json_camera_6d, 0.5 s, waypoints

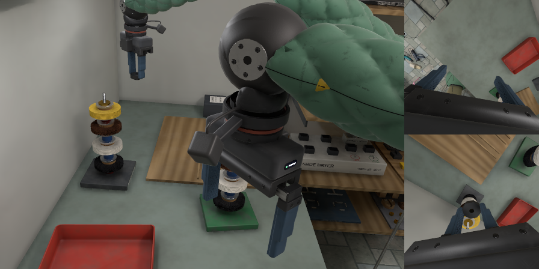R -209 -199 1164, -6 88 48, 69 38 -61, 38. L 48 101 452, -6 88 48, -61 -41 68, 110. Base. Camera 777, 6 -88 -48
{"right": {"position": [-0.209, -0.199, 1.164], "rotation": [0.718, -0.297, 0.630, 0.694, 0.381, -0.611], "gripper": 0.038}, "left": {"position": [0.048, 0.101, 0.452], "rotation": [-0.792, 0.249, -0.558, -0.608, -0.410, 0.680], "gripper": 0.110}, "base": [0.000, 0.000, 0.000]}

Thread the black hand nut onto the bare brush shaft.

{"right": {"position": [-0.297, -0.187, 1.127], "rotation": [0.604, -0.347, 0.717, 0.795, 0.332, -0.508], "gripper": 0.000}, "left": {"position": [0.047, 0.102, 0.453], "rotation": [-0.792, 0.250, -0.557, -0.608, -0.409, 0.681], "gripper": 0.110}, "base": [0.000, 0.000, 0.000]}
